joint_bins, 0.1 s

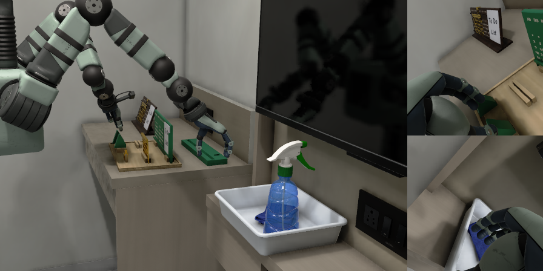R joints 150 2 -15 110 -1 -4 9, 538 -323 133, -1 1 -100, 93 -36 -1, 61, tips 13 3 105, 17 76 105, 3 76 105, -11 76 102. L joints 142 -3 42 128 69 -11 101, 434 187 103, 32 1 -95, -17 -98 -7, 30, tips 12 -18 104, 20 -61 105, 6 -61 105, -8 -34 55. Torso joints 614. Base. Camera -69 -1418 507, 45 86 -25, 89 -46 2

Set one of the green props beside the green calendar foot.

128 128 128 128 128 128 128 193 128 128 128 128 128 128 128 128 128 128 128 128 122 125 126 126 128 130 130 94 128 128 128 128 128 128 128 128 128 128 128 128 128 128 128 128
